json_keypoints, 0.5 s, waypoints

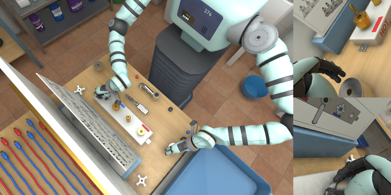R 527 -112 55, 0 0 -100, 60 -80 0, 19, tips 23 26 103, 22 54 105, 7 62 106. L 453 318 51, 0 0 -100, -93 36 0, 60, tips 13 -3 105, 20 -77 106, 5 -75 106. Base. Camera 653 234 881, -32 -22 -92, -71 70 9
{"right": {"points": [526.4, -112.2, 174.6, 515.2, -96.5, 54.6, 538.6, -127.5, 54.7], "thumb": [22.7, 26.1, 103.1], "index": [22.0, 53.6, 104.7], "middle": [6.6, 61.5, 105.6]}, "left": {"points": [452.9, 317.6, 170.5, 415.6, 332.4, 50.6, 490.0, 303.8, 50.5], "thumb": [12.8, -3.4, 104.6], "index": [20.1, -76.8, 105.7], "middle": [5.2, -74.6, 105.5]}, "base": [0.0, 0.0, 0.000]}

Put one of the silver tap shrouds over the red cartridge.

{"right": {"points": [523.6, -115.7, 190.5, 501.6, -86.3, 70.6, 545.4, -144.4, 70.4], "thumb": [11.5, 3.5, 103.6], "index": [21.0, 74.2, 104.6], "middle": [6.1, 76.4, 105.1]}, "left": {"points": [452.0, 316.3, 158.6, 421.3, 328.8, 38.6, 483.1, 305.0, 38.6], "thumb": [12.9, -10.4, 104.6], "index": [20.1, -71.2, 105.7], "middle": [5.2, -65.3, 105.6]}, "base": [-0.1, 0.0, 0.000]}
